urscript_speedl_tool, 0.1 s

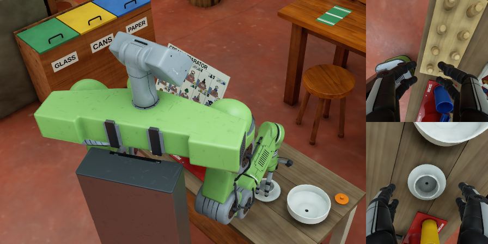R 237 1355 1115, 0 100 0, -39 0 -92, 126, tips 19 -72 147, 18 72 147, -18 72 147, -18 -73 146. L -257 1315 1394, 0 100 0, 58 0 81, 42, tips 18 29 147, 18 -29 147, -18 -29 146, -18 29 147. Base. Camera 2174, -5 68 74, 100 7 0

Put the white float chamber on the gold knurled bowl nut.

speedl(in_tool([-0.003, 0.000, 0.023, 0.00, 0.00, 0.00]), a=5) # right
rq_move(10) # right
set_thumb([0.000, 0.040, -0.005]) # right
set_index([0.000, -0.045, 0.000]) # right
set_middle([0.000, -0.040, -0.005]) # right
set_ring([0.000, 0.045, 0.000]) # right
speedl(in_tool([0.000, 0.000, 0.000, 0.00, 0.00, 0.00]), a=5) # left
rq_move(170) # left
set_thumb([0.000, 0.000, 0.000]) # left
set_index([0.000, 0.000, 0.000]) # left
set_middle([0.000, 0.000, 0.000]) # left
set_ring([0.000, 0.000, 0.000]) # left
set_base([0.000, 0.000, 0.00])
